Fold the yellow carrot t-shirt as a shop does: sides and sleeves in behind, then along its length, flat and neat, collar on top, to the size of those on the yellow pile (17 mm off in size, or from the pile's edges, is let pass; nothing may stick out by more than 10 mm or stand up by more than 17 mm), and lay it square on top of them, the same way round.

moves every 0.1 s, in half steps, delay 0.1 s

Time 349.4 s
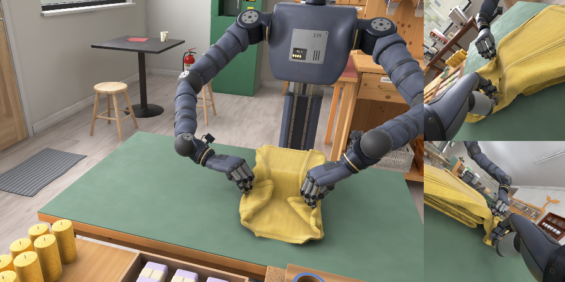C524 R528638472551582474573443462000t515551618i520556624m504556622r488557621l473559610e483586564 L574634452495600501599505487000t517452620i521440625m504444623r487444622l473443609e661578494

Rt500490506i501500502m500500503r500495500l500494500 Lt502479489i498521492m501506498r500502500l500502500
Rt500491506 Lt502478488m500506497r500502500l500502500
Ri499497501m500498502r500495500l500494499 Li497521491r500502500l500502500
Rt500500502i500495500m500496500r500495500l500495499 Lt503478488i498522491
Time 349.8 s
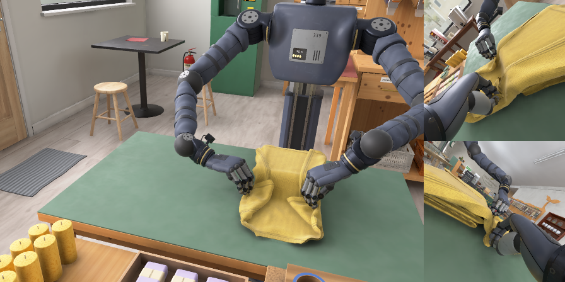C524 R528638472551582474573443462000t515543623i521557626m504555625r488552622l473553610e483586564 L574634452495600501599505487000t516452620i521440626m504445623r487447622l472445609e661578494

Rt500503501i500494500m500495500r500495500
Rt500504500i500493499m500495500
Rt500505499i500493498m500495500
Rt501513495i499491497m500497498
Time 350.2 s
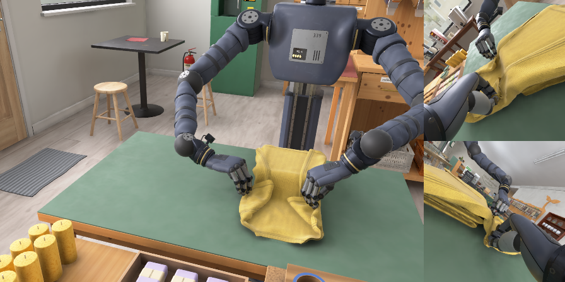C524 R528638472551582474573443462000t515542625i521553626m504551626r488547622l472549609e483586564 L574634452495600501599505487000t515452620i515439626m503446623r487448622l472446609e661578494

Rt503527488i498484493m500494495
Rt505539479i497478489m501490493
Rt506536480
Rt506534481m501490495
hold
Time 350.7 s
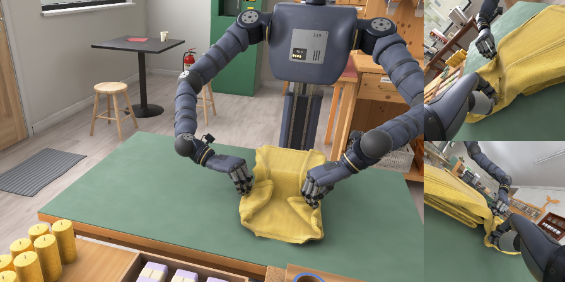C524 R528638472551582474573443462000t514548624i522551626m505550625r488547622l472549609e483586564 L574634452495600501599505487000t515452620i516439626m503446623r487448622l472446609e661578494

hold
Rm498489494
R499496498501500504500 L500498500
R499492498503500509500 L499494498
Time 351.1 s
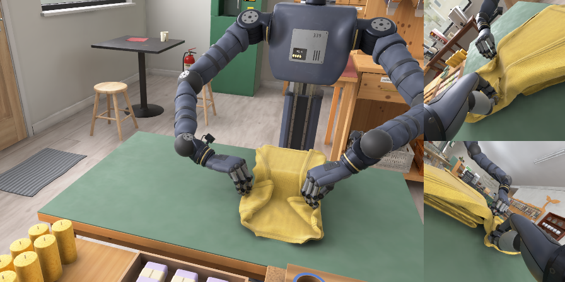C524 R528638472551582474573443462000t514548624i522552626m505551626r488547622l472549609e483586564 L574634452495600501599505487000t515452620i516439626m503446623r487448622l472446609e661578494

R497484497506500511500 L499486496
R494480496506500511500t507530483i497480490 L498482494
R491472493506500511500 L497476492
R491470493506500511500 L497472491
